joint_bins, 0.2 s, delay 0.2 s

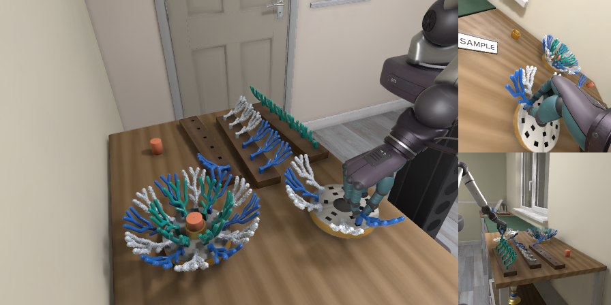R joints -71 50 -35 121 38 -11 22, 445 222 65, 5 3 -100, 99 -14 5, 1, tips 17 34 124, 17 55 126, 6 45 63, -10 43 56, -22 42 51. Torso joints 728. Base. Camera 810 531 508, -25 -78 -57, -94 34 -6

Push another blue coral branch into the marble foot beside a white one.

128 128 128 128 128 128 128 0 127 128 129 128 128 128 128 128 128 128 128 128 128 128 128 128 128 128 128
